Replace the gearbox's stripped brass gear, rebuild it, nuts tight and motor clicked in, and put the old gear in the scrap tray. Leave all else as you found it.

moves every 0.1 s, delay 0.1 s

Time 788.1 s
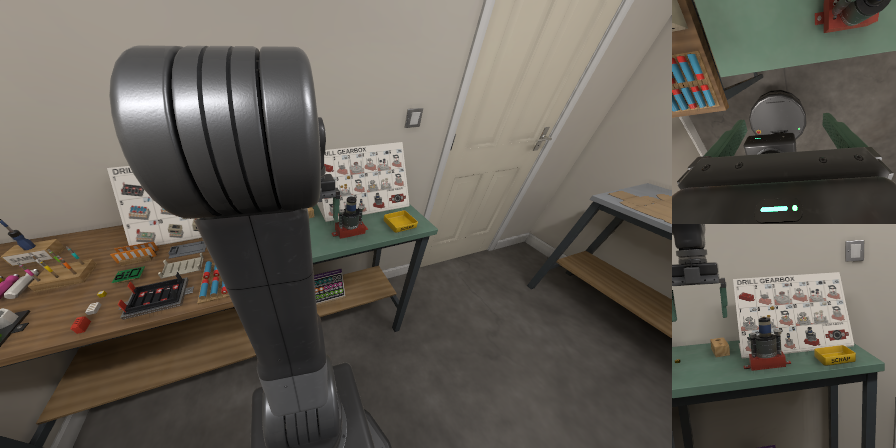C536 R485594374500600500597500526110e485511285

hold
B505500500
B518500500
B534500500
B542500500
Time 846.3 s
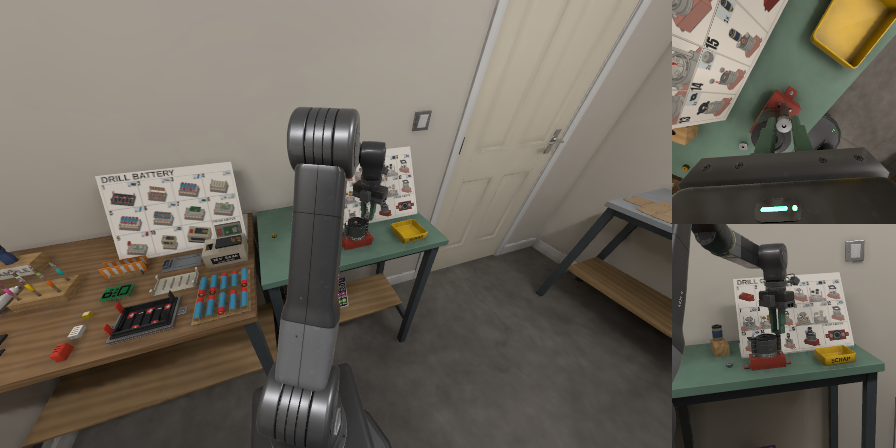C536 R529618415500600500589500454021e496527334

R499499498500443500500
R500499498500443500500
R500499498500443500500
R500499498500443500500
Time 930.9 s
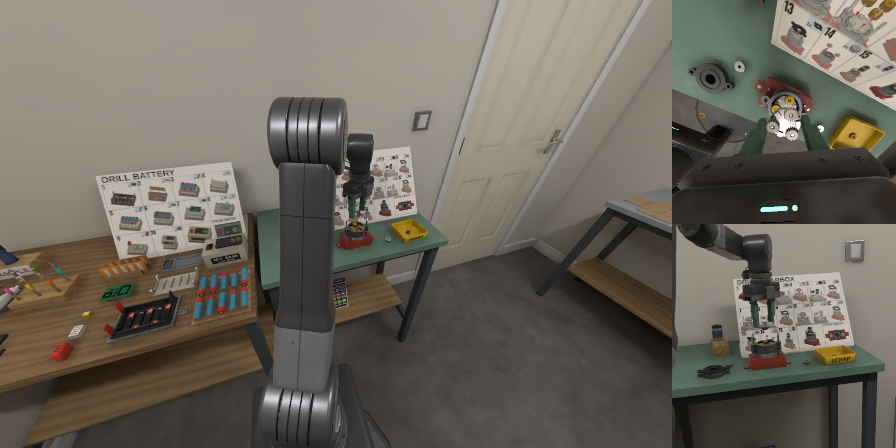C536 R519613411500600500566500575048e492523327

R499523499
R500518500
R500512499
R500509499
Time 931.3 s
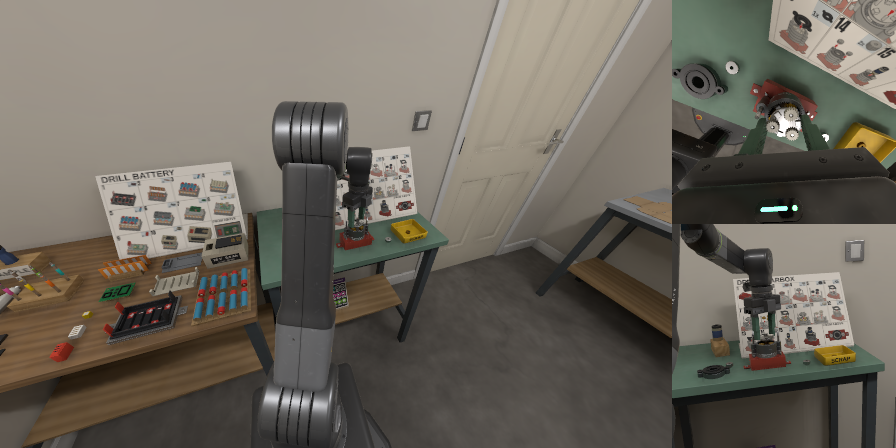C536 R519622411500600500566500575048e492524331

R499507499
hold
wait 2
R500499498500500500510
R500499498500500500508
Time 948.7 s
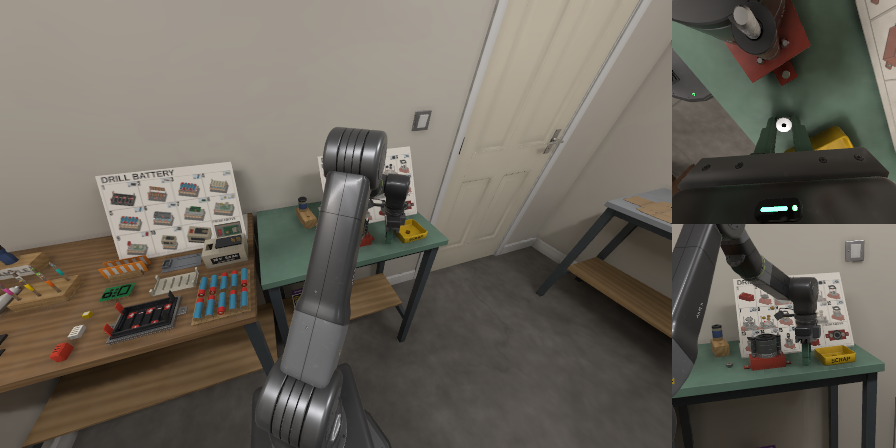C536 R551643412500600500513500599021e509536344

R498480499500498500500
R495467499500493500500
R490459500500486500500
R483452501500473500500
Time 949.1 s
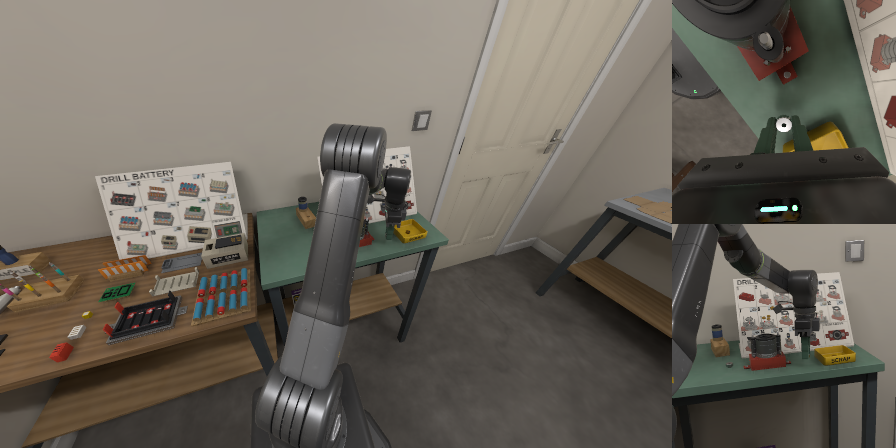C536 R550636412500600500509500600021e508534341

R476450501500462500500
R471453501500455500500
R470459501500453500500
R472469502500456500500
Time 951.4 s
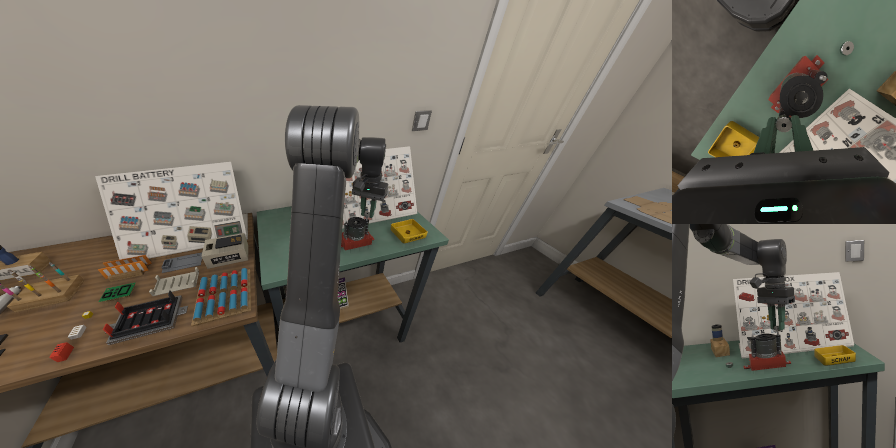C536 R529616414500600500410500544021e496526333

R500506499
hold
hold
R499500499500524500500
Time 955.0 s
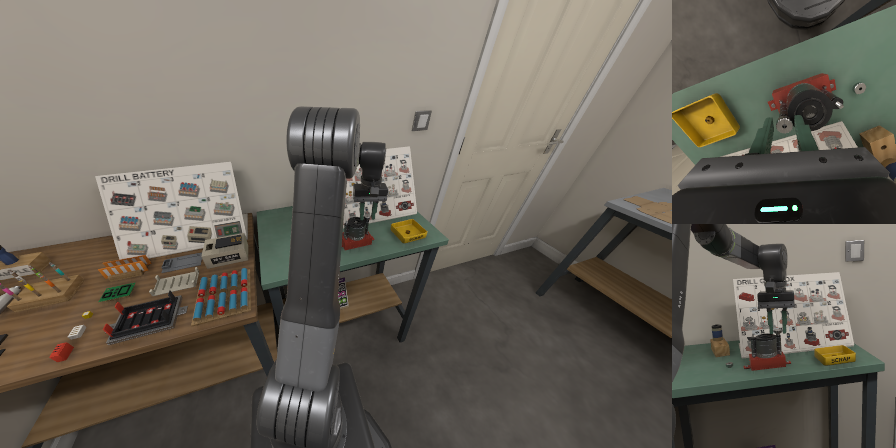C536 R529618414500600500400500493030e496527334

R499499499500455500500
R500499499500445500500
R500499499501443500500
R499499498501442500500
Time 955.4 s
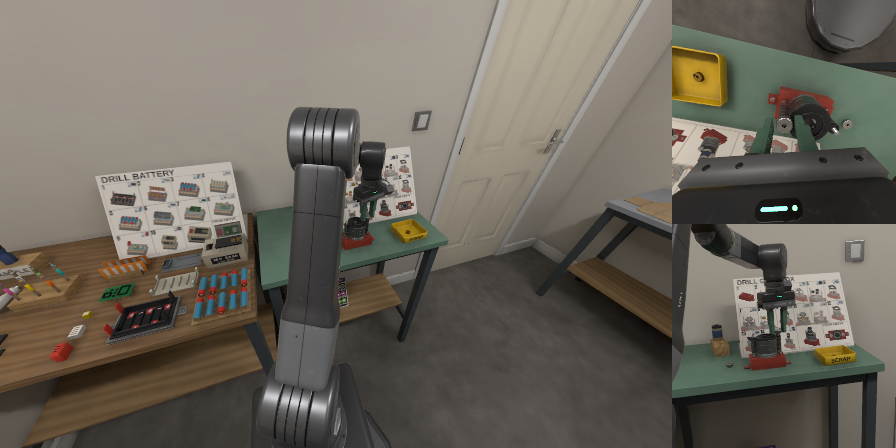C536 R529618414500600500424500434030e496527334

R499499498500442500500
R499499499500443499500
R500499499500443500500
R499499499500443500500
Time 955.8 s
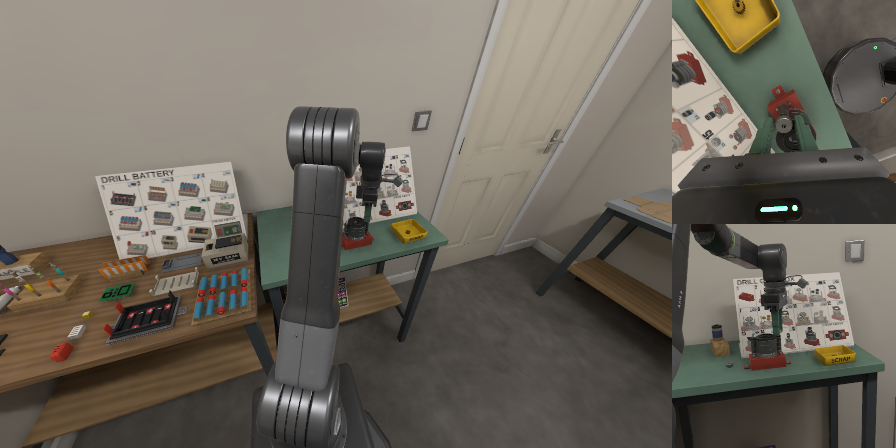C536 R529618414500600500499500400030e496527334

R500499499500443500500
R499499499500442500500
R500499499500442500500
R499499499500443500500
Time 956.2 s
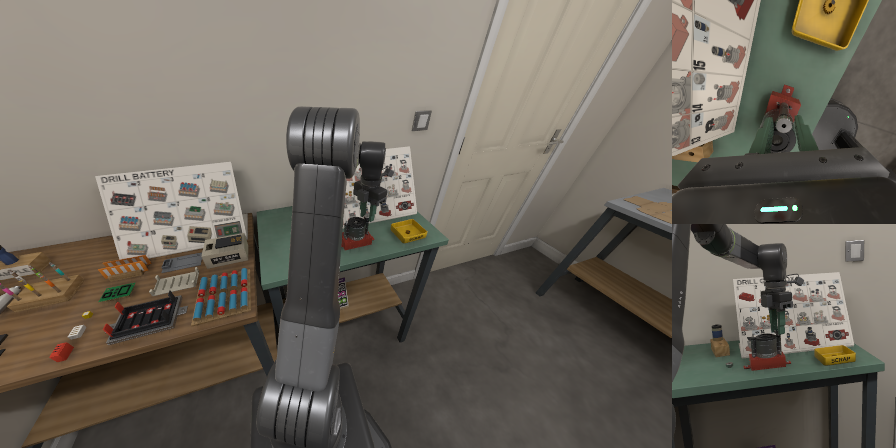C536 R529618414500600500575500433030e496527334

R499499498500443500500
R499499498500443500500
R500499498500443500500
R500498499500442500500
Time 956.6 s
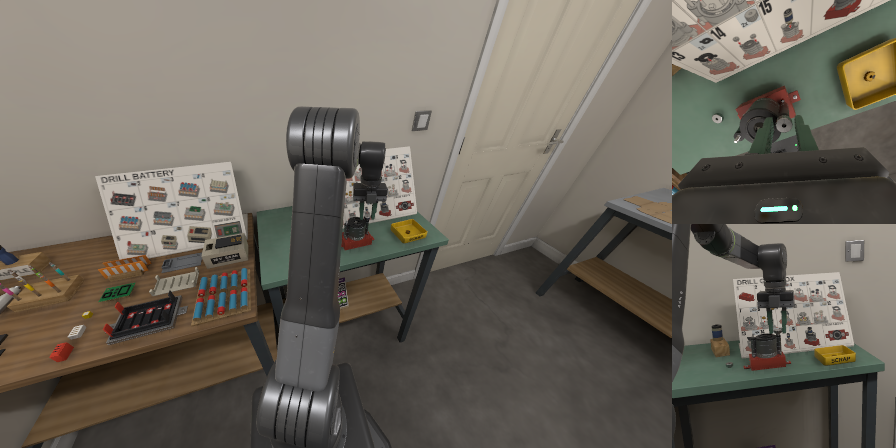C536 R529618414500600500599500511030e496527334

R500498499501442500500
R499499499501443500500
R499499498500443500500
R499499499500443499500
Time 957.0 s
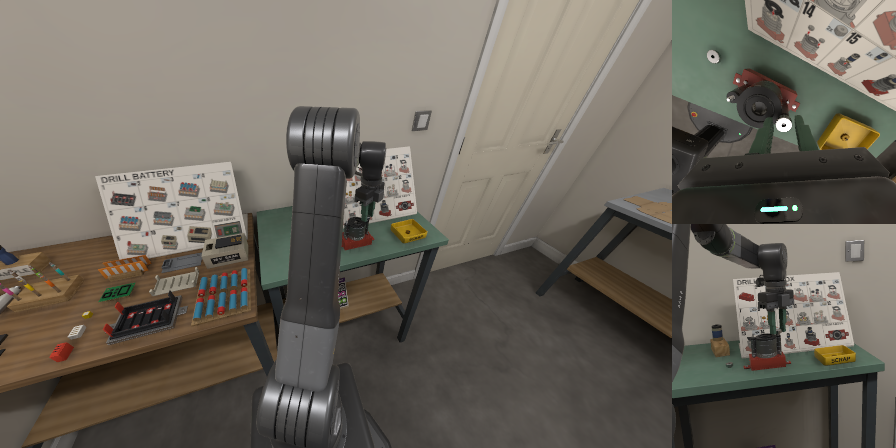C536 R529618414500600500558500582030e496527334

R500499499500443500500
R499499499500442500500
R500499499500442500500
R499499498501443500500
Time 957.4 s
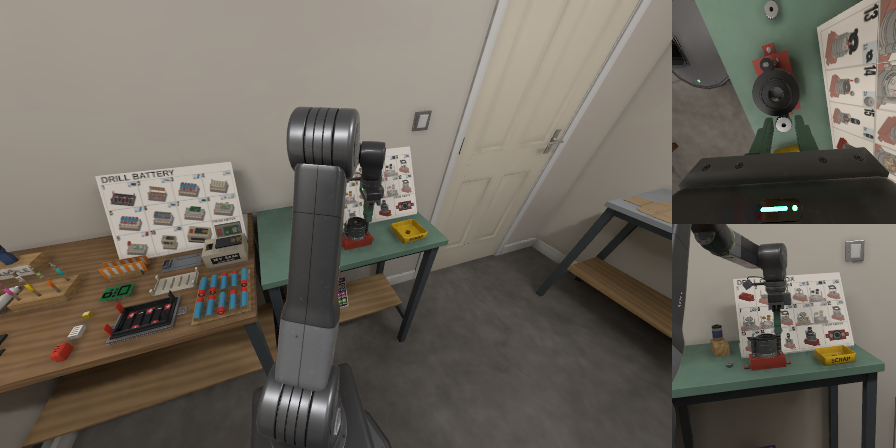C536 R529618414500600500477500597030e496527334

R500499498501447500470
R500499498500466500500
R499499499500487500500
hold
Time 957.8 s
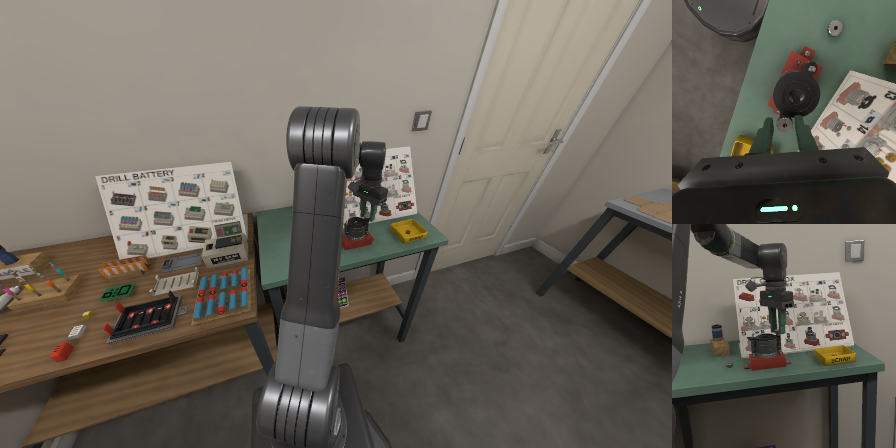C536 R529618414500600500425500566028e496527334

hold
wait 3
R500499499500524500500
R500499499500547500500
R500499499500556500500
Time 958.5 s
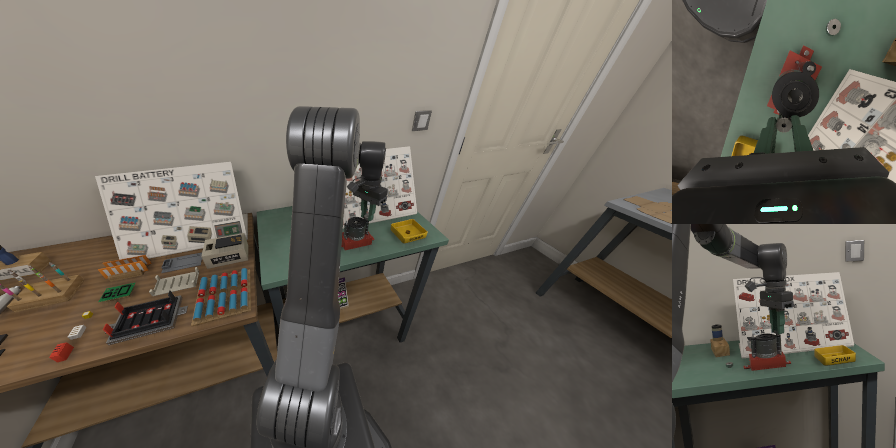C536 R529618414500600500434500575021e496527334

R499499499500557500500
R499499499500558500500
R499499499500558500500
R500499499500557500500
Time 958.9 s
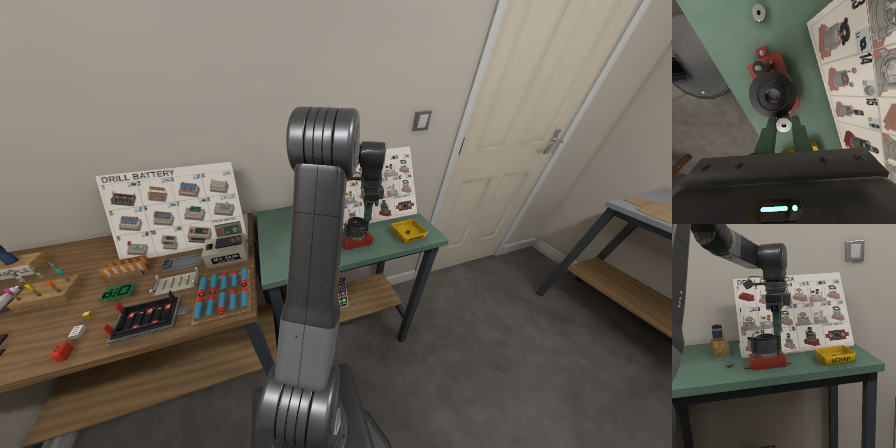C536 R529618414500600500511500599021e496527334

R500499499500557500500
R500499499500557500500
R500499499500558500500
R500499499500558500500
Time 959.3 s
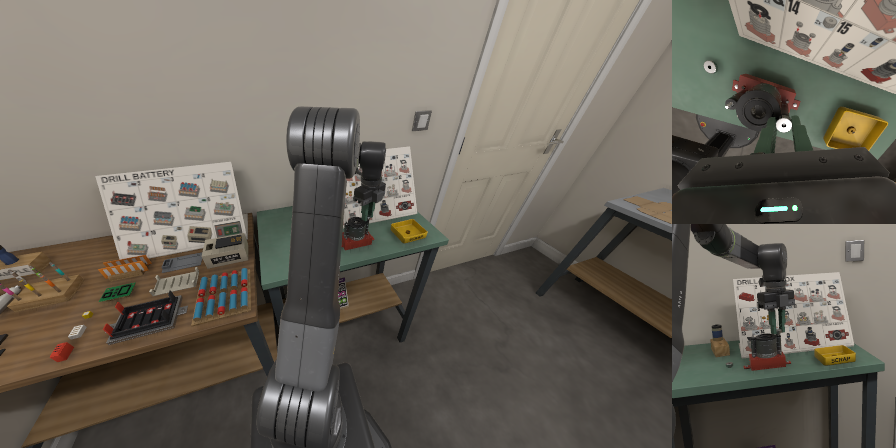C536 R529618414500600500582500558021e496527334

R500499499500557500500
R499499499500557500500
R499499499500558500500
R500499499500558500500
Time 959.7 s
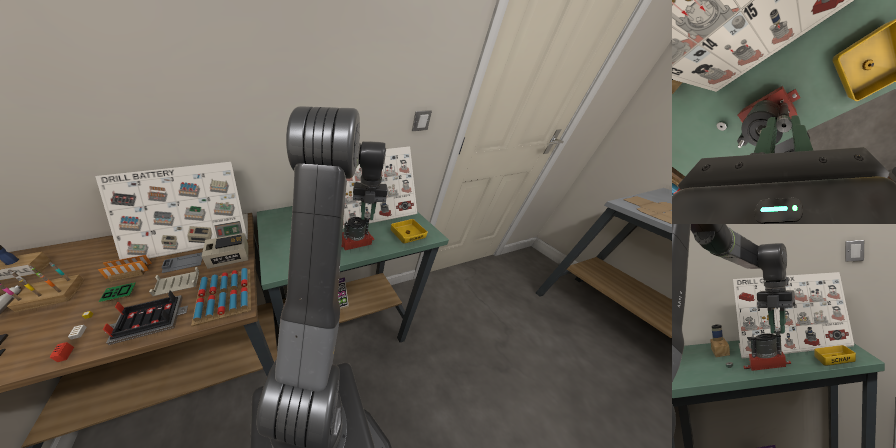C536 R529618414500600500597500477021e496527334

R500499499500557500500
R500499499500557500500
R500499499500557500500
R500499499500558500500
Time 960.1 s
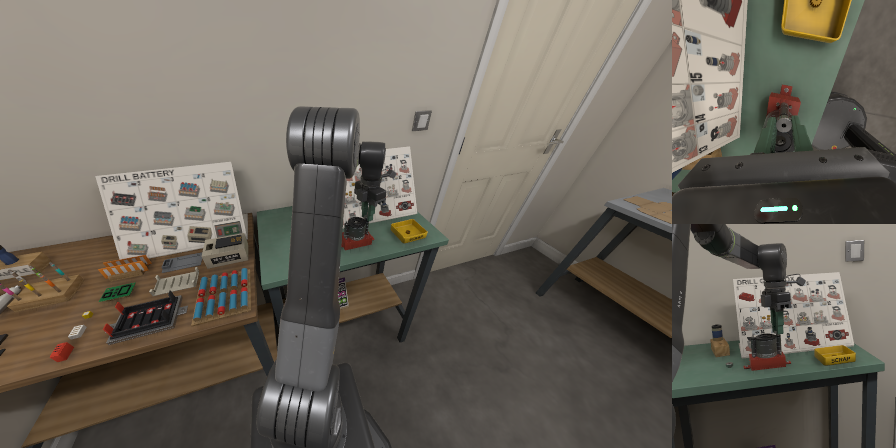C536 R529618414500600500547500412021e496527334

R500499499500558500500
R500499499500557500500
R500499499500557500500
R500499499500557500500
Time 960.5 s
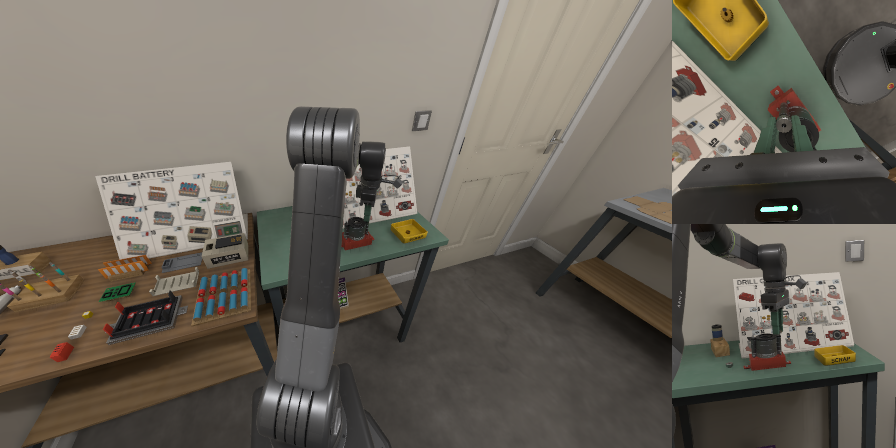C536 R529618414500600500466500406021e496527334

R499499499500558500500
R499499499500558500500
R500499499500553500510
R500499499500534500509
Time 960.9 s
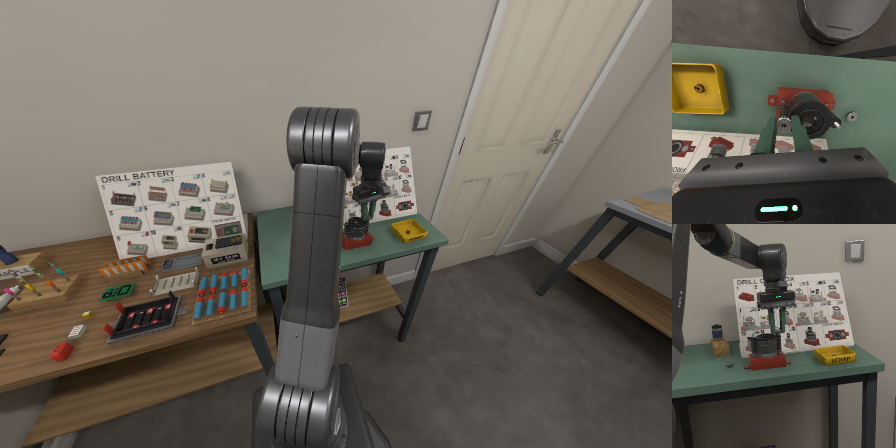C536 R529618414500600500407500464021e496527334

hold
hold
hold
R499499498
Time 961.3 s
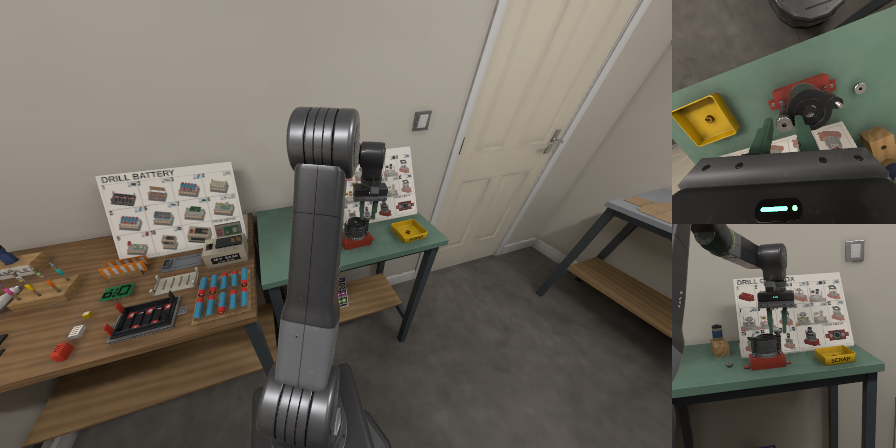C536 R529618414500600500400500493030e496527334

R499499498500496500500
R499499498500477500500
R499499499501456500500
R499499499501445500500
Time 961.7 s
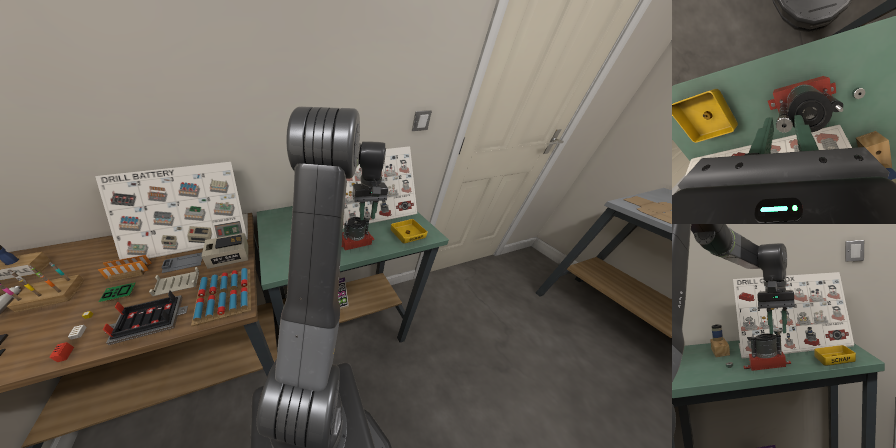C536 R529618414500600500402500479030e496527334

R500499499500443500500
R500499499500442500500
R500499499500442500500
R499498498500443500500
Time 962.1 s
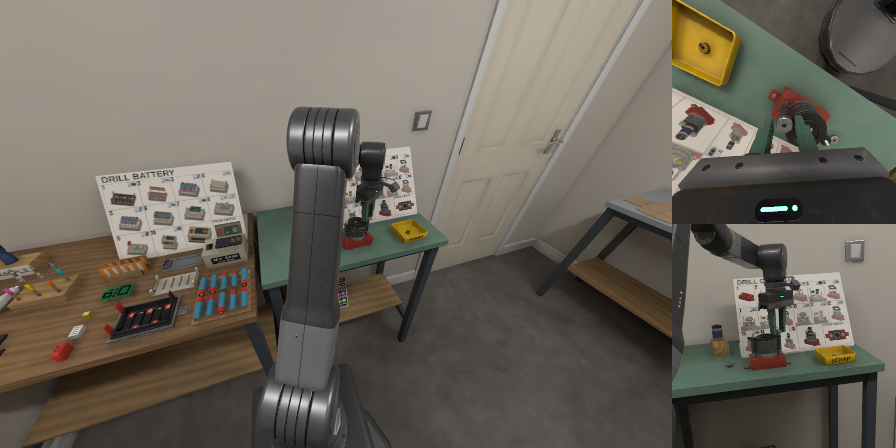C536 R529618414500600500449500414030e496527334

R499499498500443500500
R499499499500443500500
R500499499500443500500
R500499499500442500500
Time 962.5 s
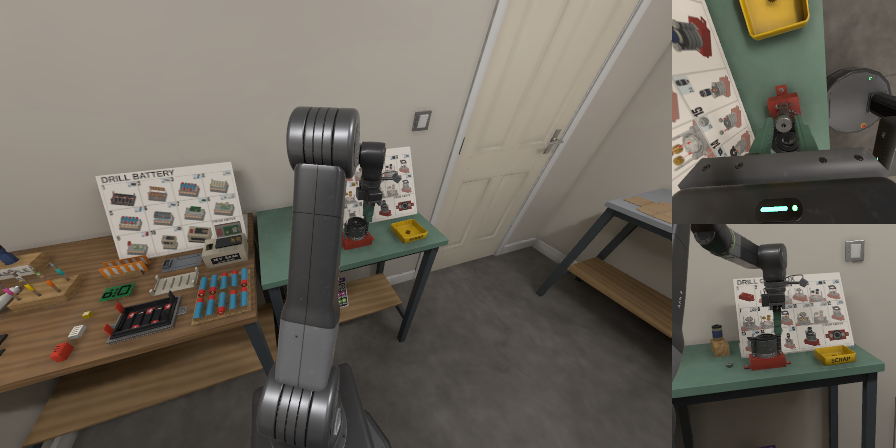C536 R529618414500600500530500405030e496527334

R499499498500442500500
R499499499500443500500
R499499499501443500500
R500499499501443500500
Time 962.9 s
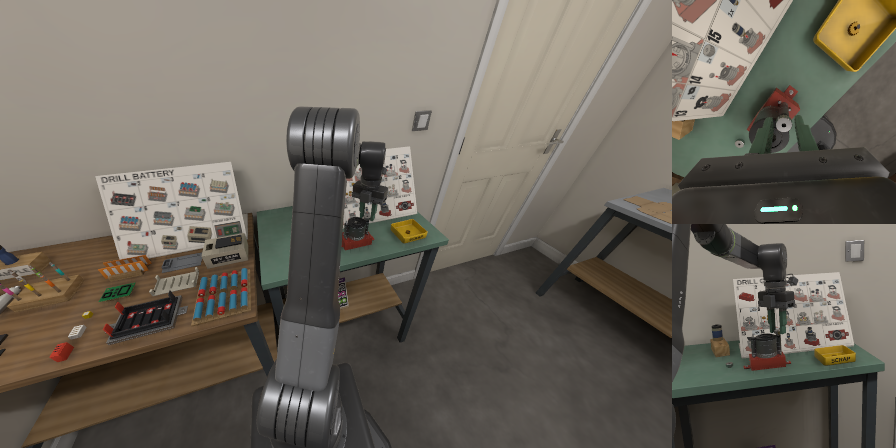C536 R529618414500600500591500460030e496527334

R500498498500443500500
R500499499500442499500
R499499499500442499500
R499499498500443500500
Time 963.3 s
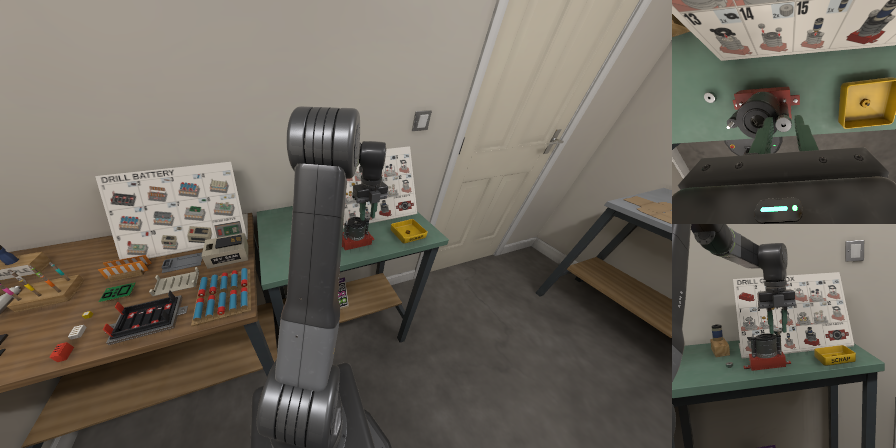C536 R529618414500600500591500542030e496527334

R499499499500443500500
R500499499500443500500
R499499499500443500500
R499499498500442500500
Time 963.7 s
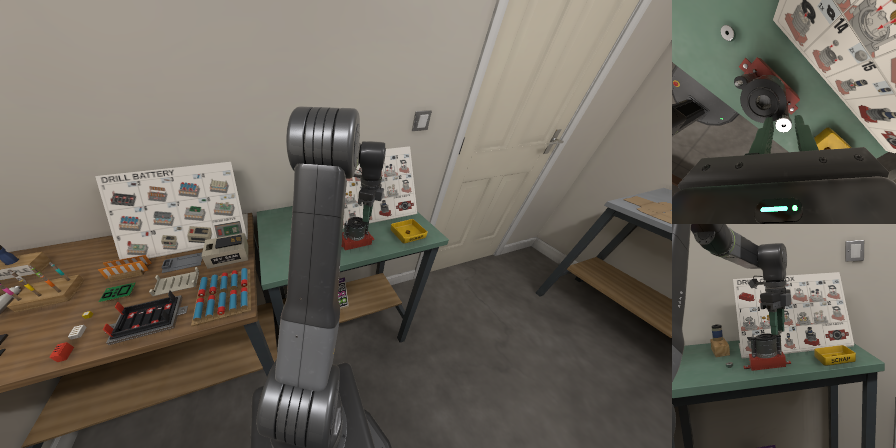C536 R529618414500600500529500596030e496527334

R499499498501442500500
R500498499501443500500
R500498499500447500470
R500499499500466500500
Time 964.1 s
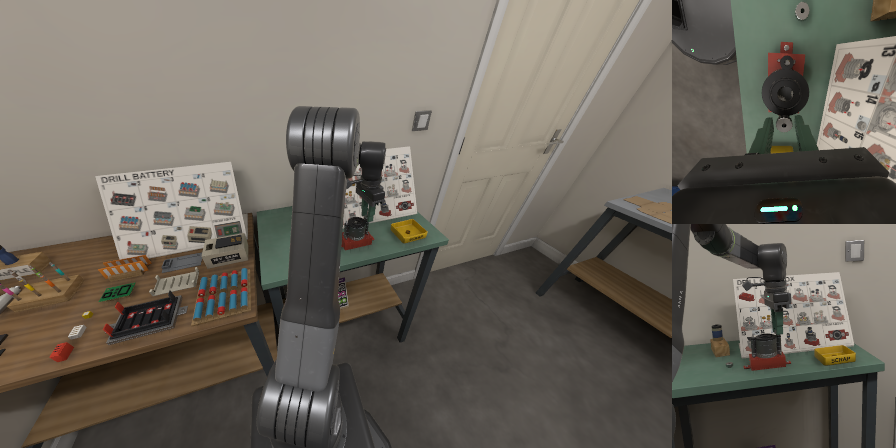C536 R529618414500600500448500585030e496526334

R499500499500487500500
hold
hold
hold
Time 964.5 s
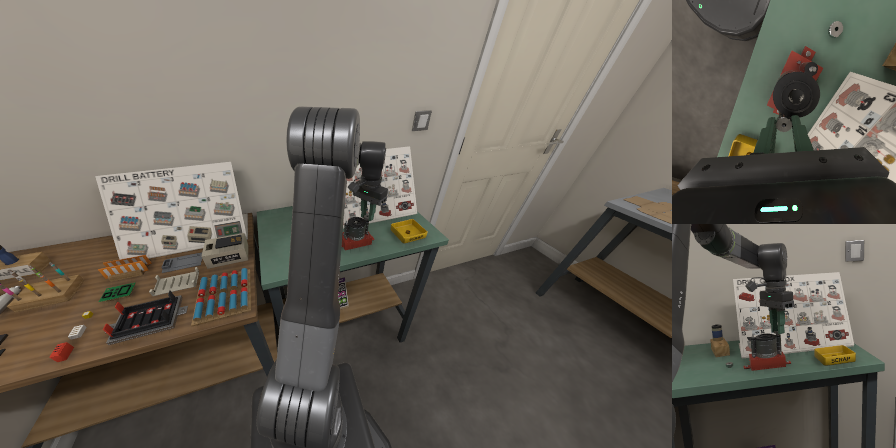C536 R529618414500600500424500565022e496527334

hold
hold
R500499498500524500500
R500499498500547500500
R499499498500556500500
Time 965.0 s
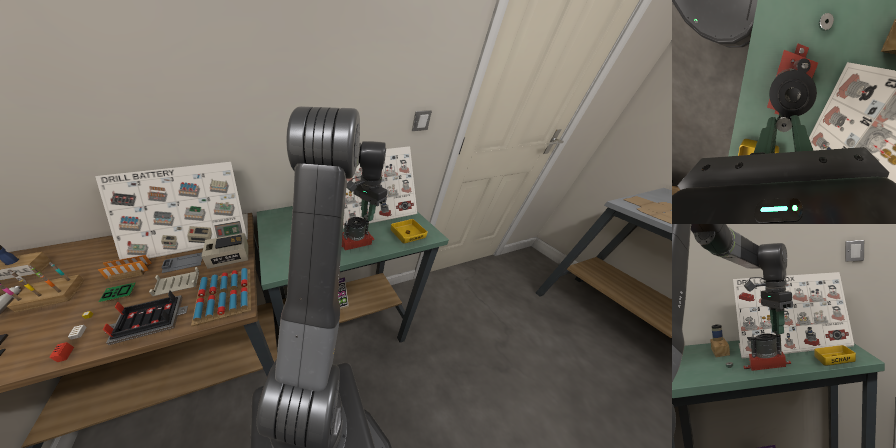C536 R529618414500600500442500581021e496527334

R499499499500557500500
R499499499500558500500
R499499499500558500500
R499499499500557500500
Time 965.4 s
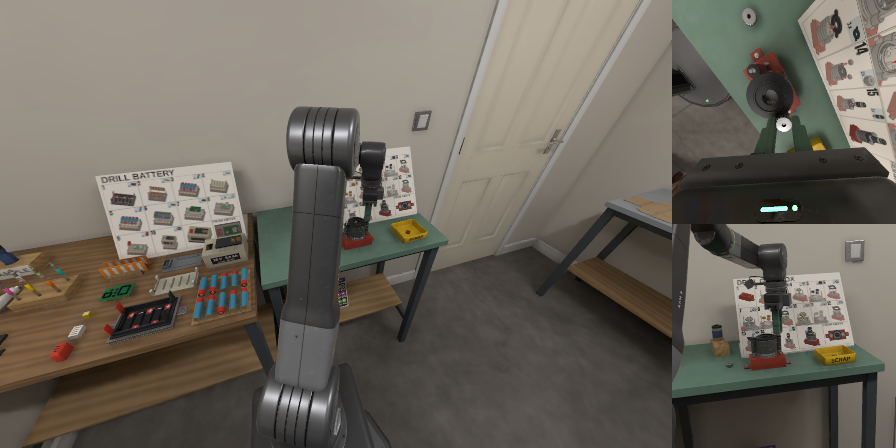C536 R529618414500600500522500598021e496527334

R499499499500557500500
R499499499500557500500
R499499499500557500500
R499499499500558500500
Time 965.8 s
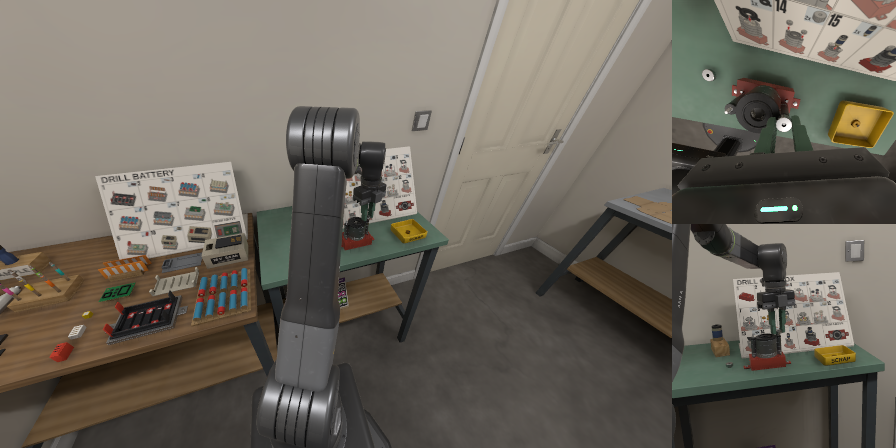C536 R529618414500600500587500549021e496527334

R500499499500558500500
R500499499500557500500
R500499499500557500500
R500499499500558500500
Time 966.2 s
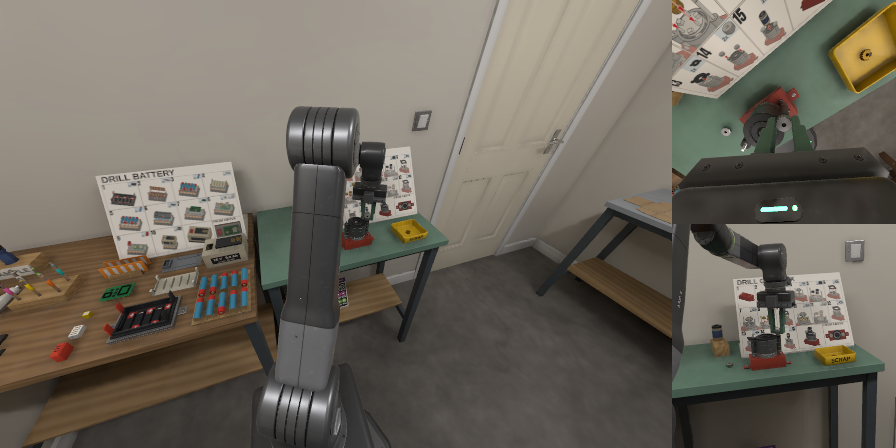C536 R529618414500600500594500467021e496527334

R500499499500558500500
R500499499500557500500
R500499499500557500500
R500499499500557500500
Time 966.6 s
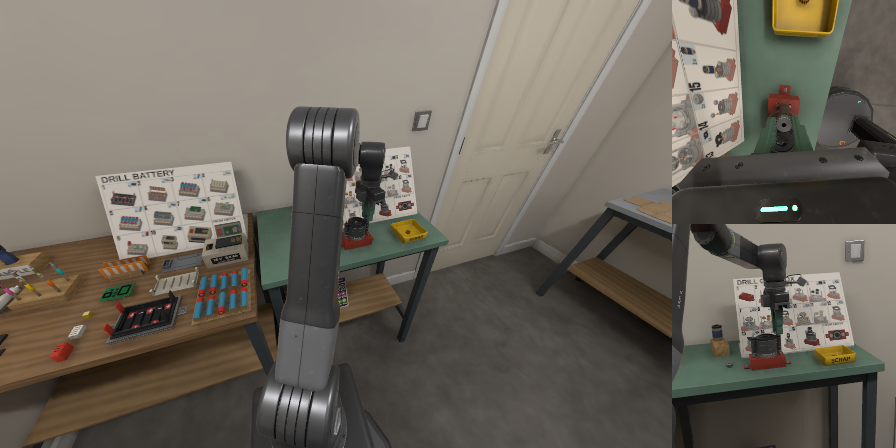C536 R529618414500600500538500407021e496527334

R500499499500558500500
R500499499500558500500
R500499499500557500500
R500499499500557500500
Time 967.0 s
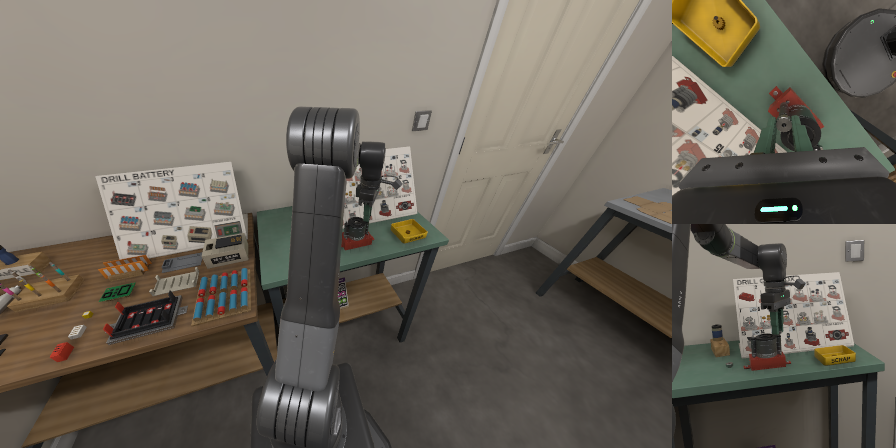C536 R529618414500600500456500410021e496527334

R500499499500558500500
R500499499501558500500
R500499499501553500510
R500499499500534500509
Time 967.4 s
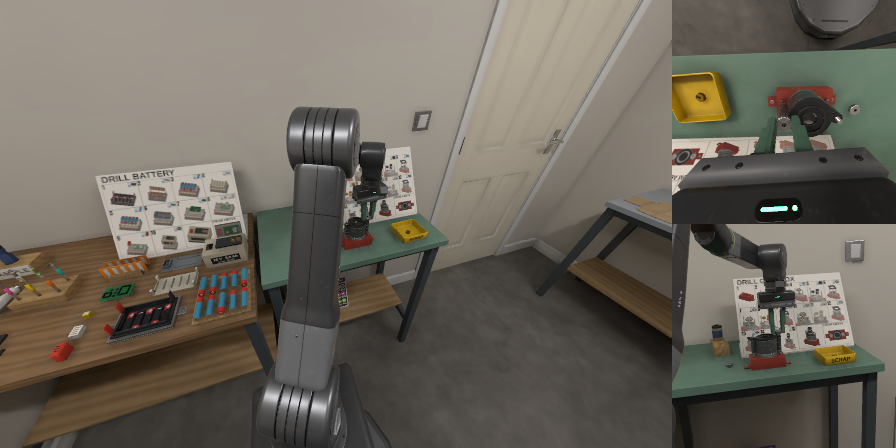C536 R529618414500600500404500473021e496527334

hold
hold
R499499498500496500500
R499499498500477500500
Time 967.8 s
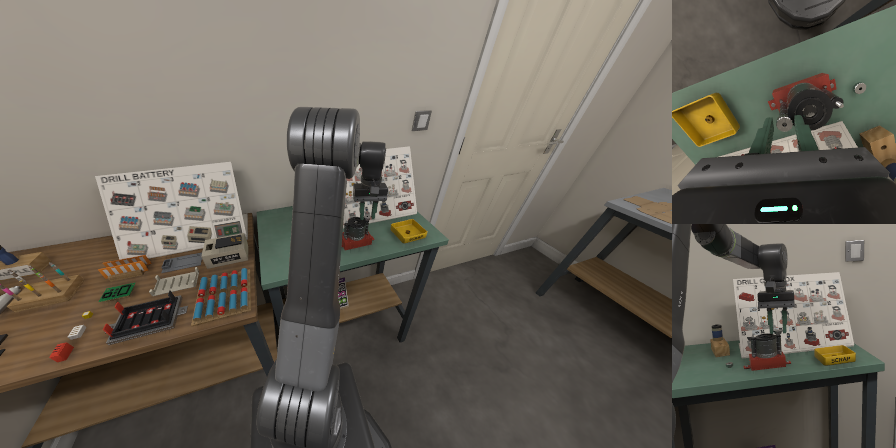C536 R529618414500600500400500493030e496527334

R499499498501455500500
R499499499501444500500
R499498499500443500500
R500499499500443500500
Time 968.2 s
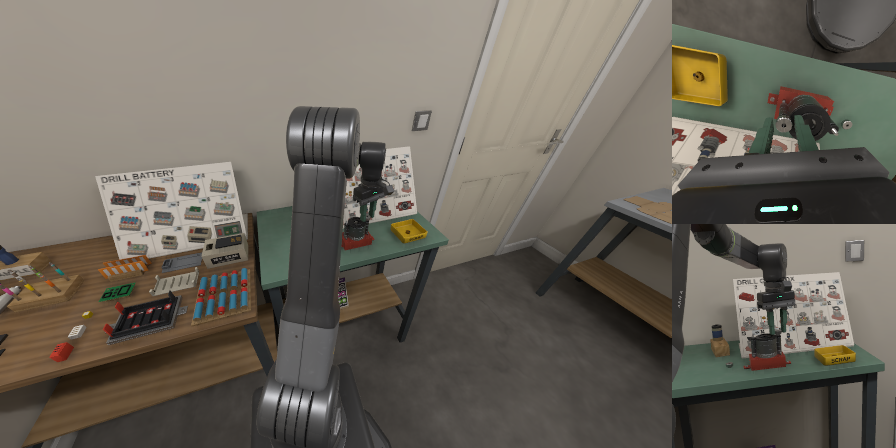C536 R529618414500600500425500434030e496527334

R500499499500443500500
R499499498500443500500
R499499499500442500500
R499499499500442500500
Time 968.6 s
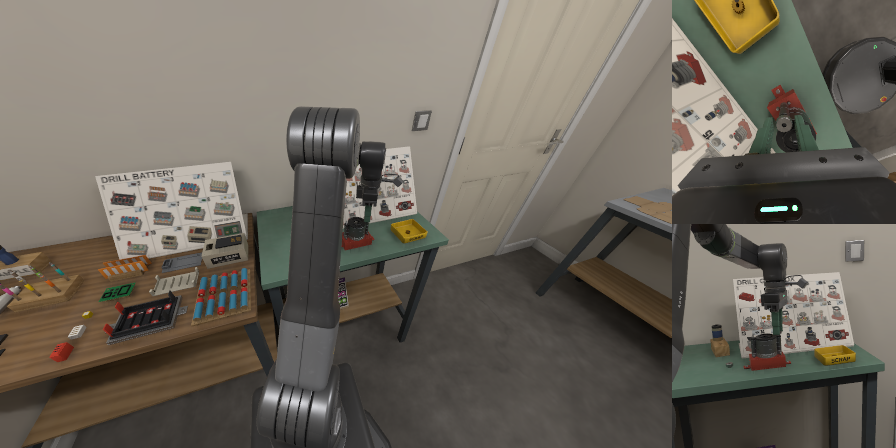C536 R529618414500600500499500400030e496527334

R500499499500443500500
R500499498500443500500
R500499498501443500500
R499499499501443500500
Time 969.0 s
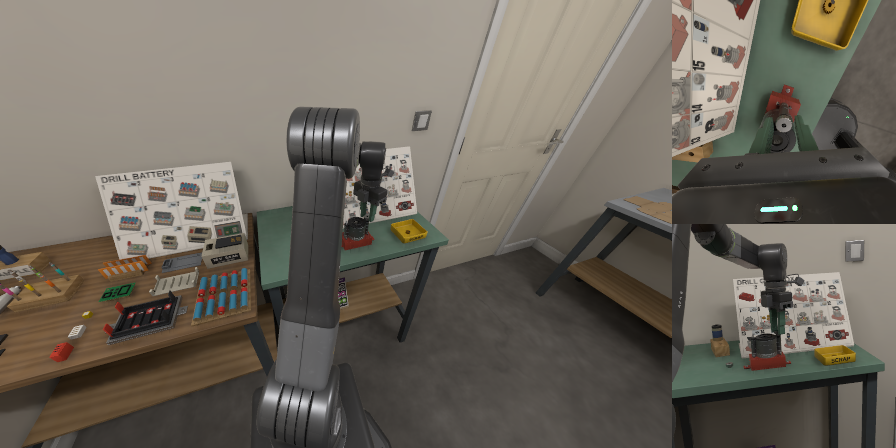C536 R529618414500600500574500433030e496527334

R499498499500442500500
R499499499500442499500
R500499499500443499500
R499499498500443500500
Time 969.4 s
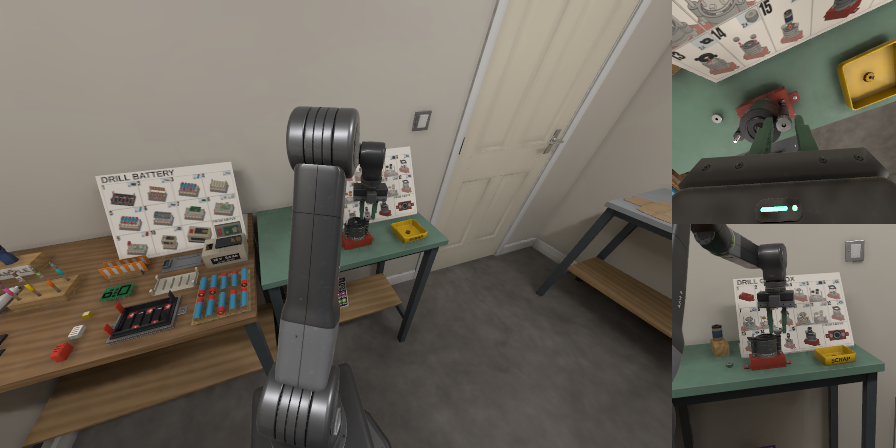C536 R529618414500600500599500511030e496527334

R499499499500443500500
R500499499500443500500
R500499499500442500500
R499499498500442500500
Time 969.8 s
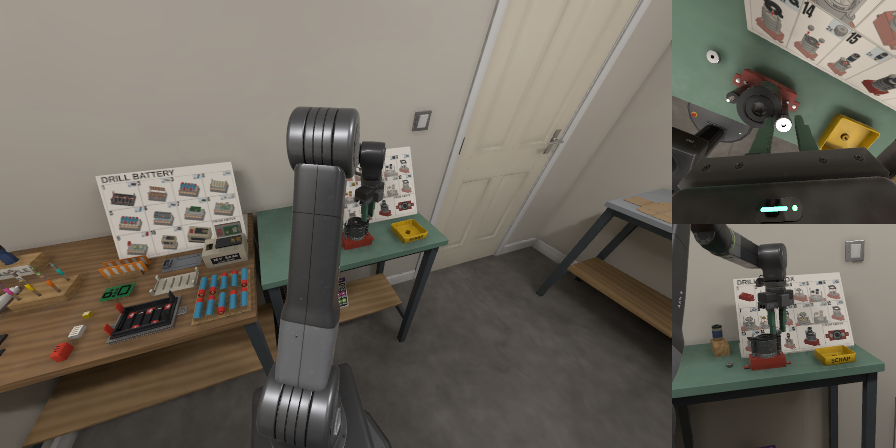C536 R529618414500600500558500582030e496527334

R499499498500443500500
R499498499501443500500
R500499499501443500500
R500499498500443500500
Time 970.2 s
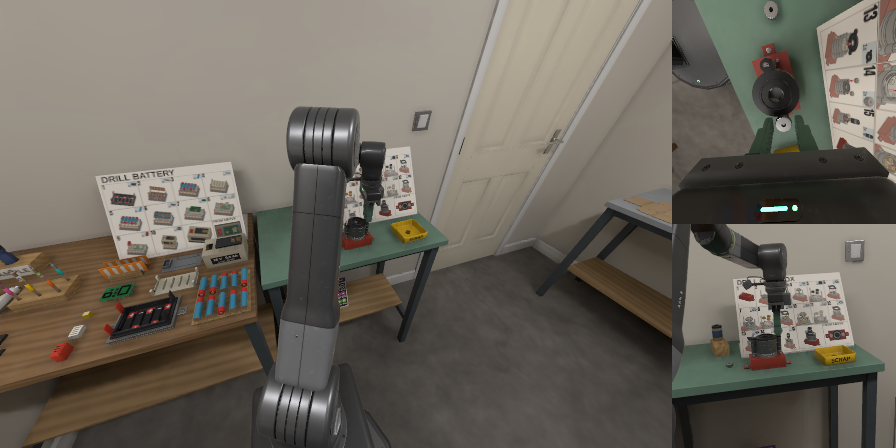C536 R529618414500600500477500597030e496527334

R500499498500446499470
R499499499500466500500
R499499499500487500500
hold
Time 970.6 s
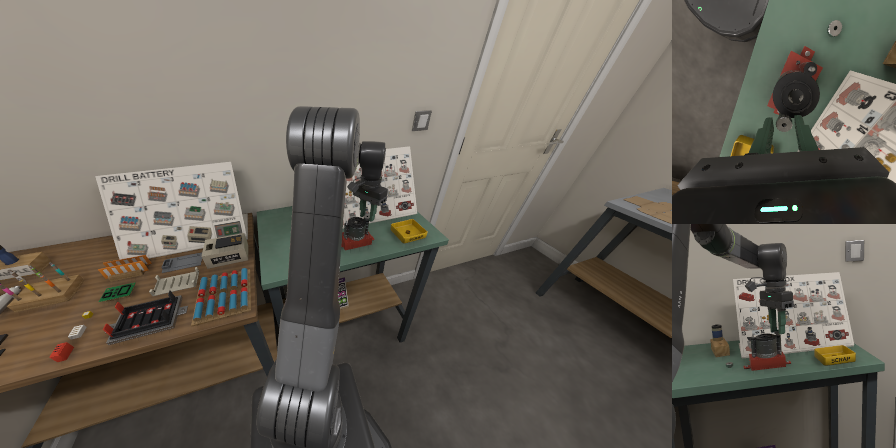C536 R529618414500600500425500566030e496527334

hold
hold
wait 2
R499499499500524500500
R499499499500547500500
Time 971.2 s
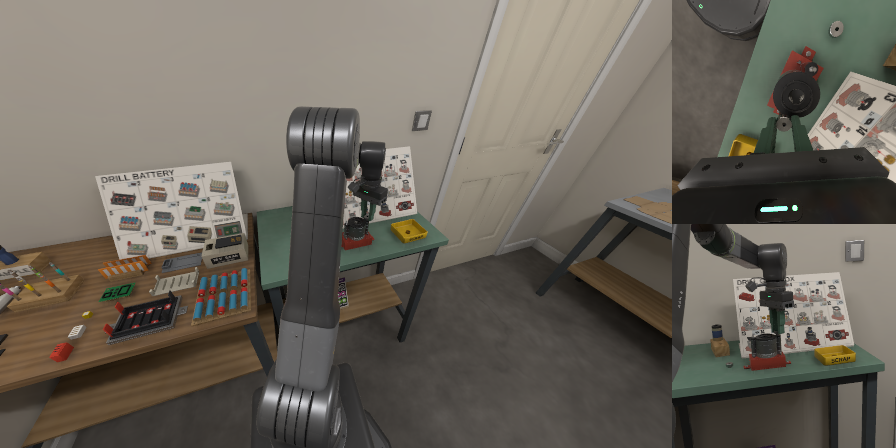C536 R529618414500600500424500565021e496527334

R499499499500557500500
R499499499500557500500
R499499499500557500500
R499499499500557500500
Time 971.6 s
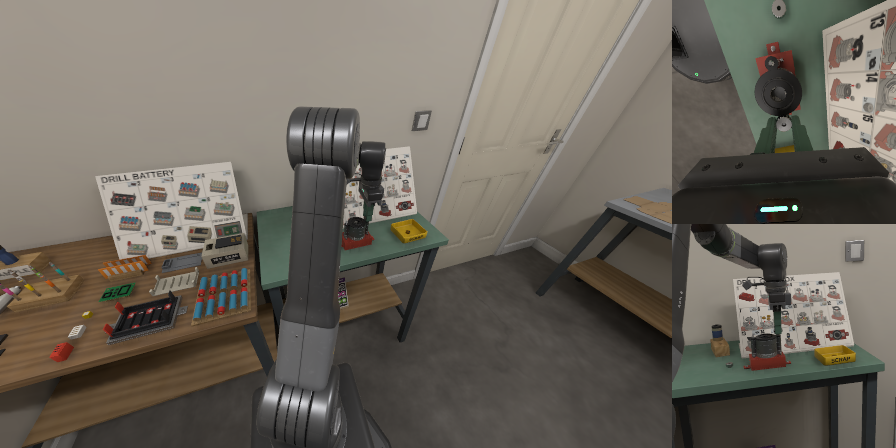C536 R529618414500600500490500599021e496527334

R499499499500558500500
R499499499500558500500
R499499499500557500500
R499499499500557500500
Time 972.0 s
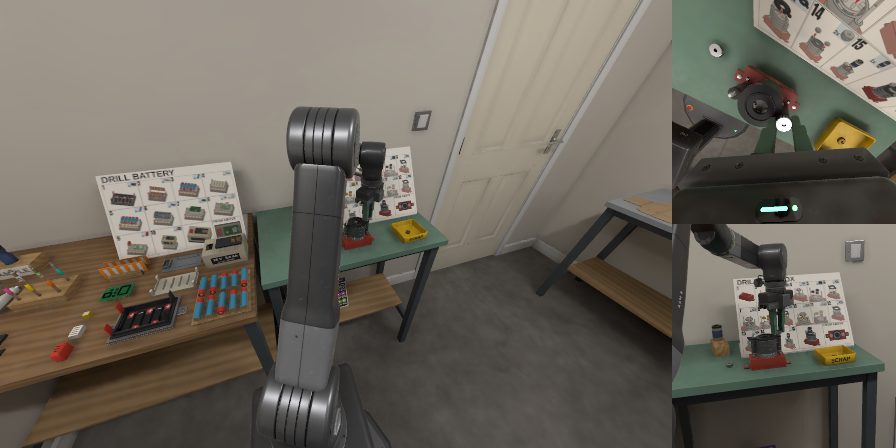C536 R529618414500600500568500573021e496527334

R499499499500557500500
R499499499500558500500
R499499499500558500500
R499499499500557500500
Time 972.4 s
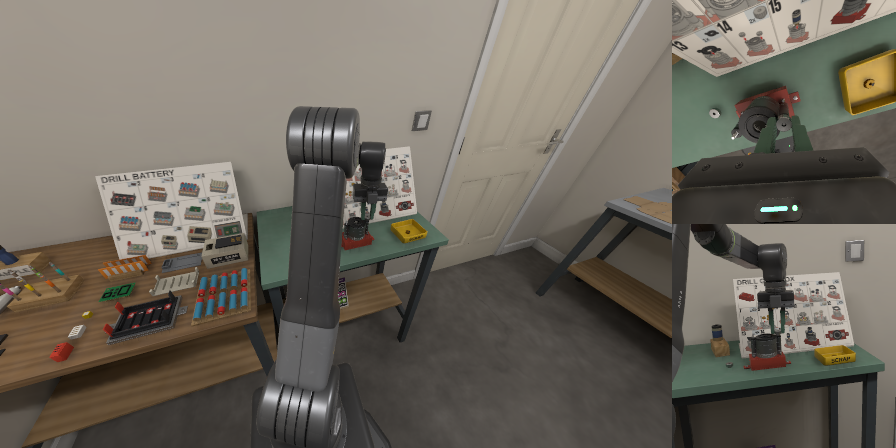C536 R529618414500600500600500498021e496527334

R500499499500557500500
R500499499500558500500
R500499499500558500500
R500499499500557500500
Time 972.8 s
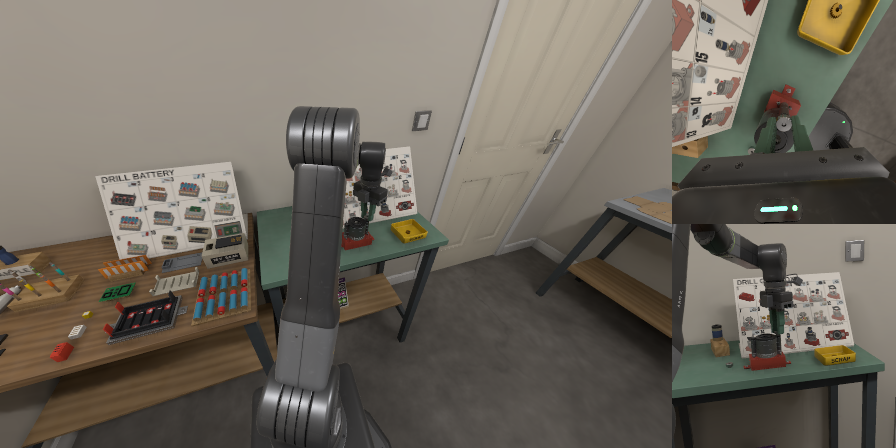C536 R529618414500600500565500424021e496527334

R500499499500557500500
R500499499500557500500
R500499499500558500500
R500499499500558500500
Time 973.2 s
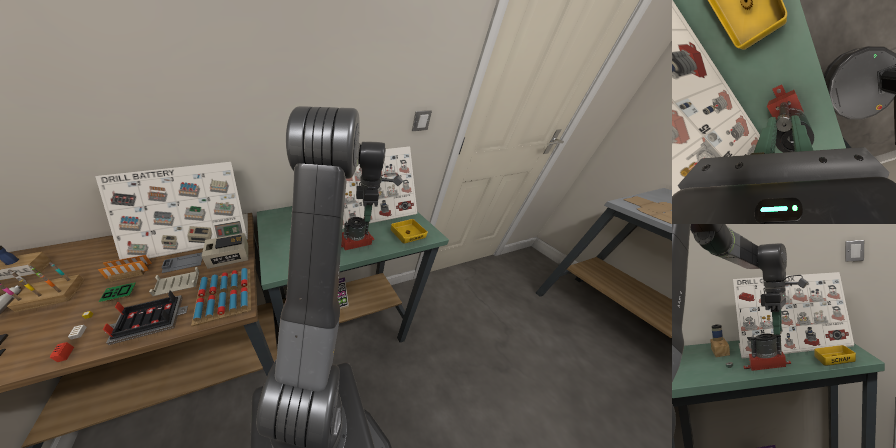C536 R529618414500600500486500401021e496527334

R500499499500557500500
R500499499500557500500
R500499499500557500500
R500499498500554500510
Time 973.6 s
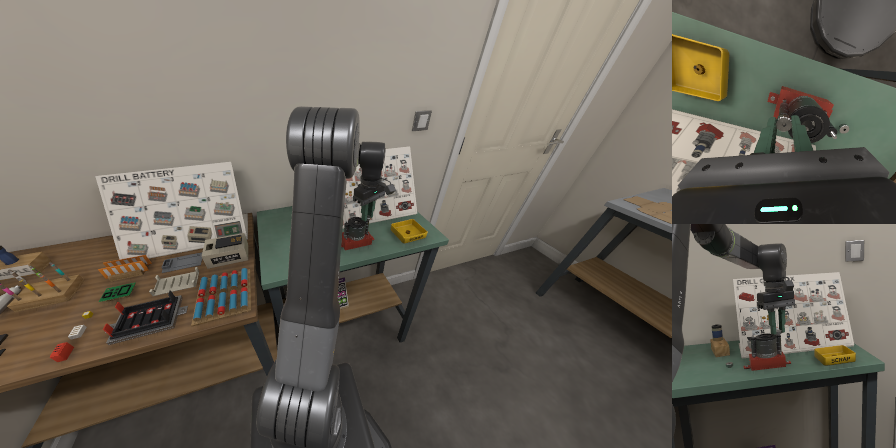C536 R529618414500600500417500445021e496527334

R500499498500534500509
R500499498500513500500
hold
R499499499
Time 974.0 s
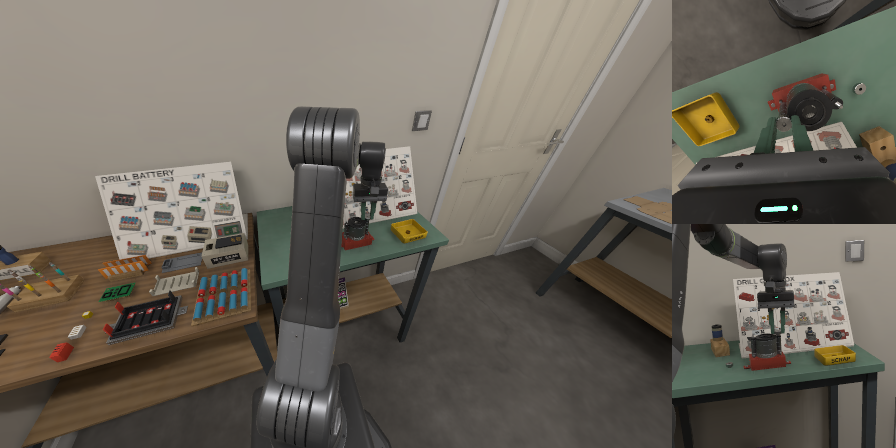C536 R529618414500600500400500493030e496527334

hold
R499499499500496500500
R499499498500476500500
R499499498501455500500
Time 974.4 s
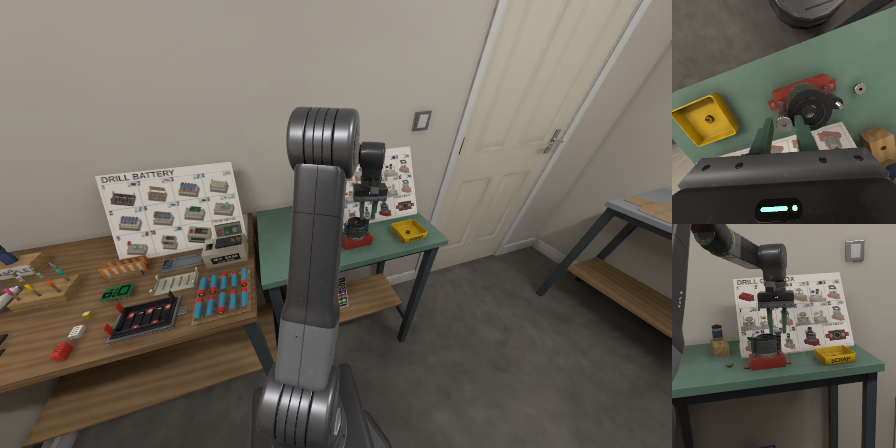C536 R529618414500600500400500491030e496527334

R499499499501445500500
R500498499500443500500
R500499499500443500500
R500499499500443500500
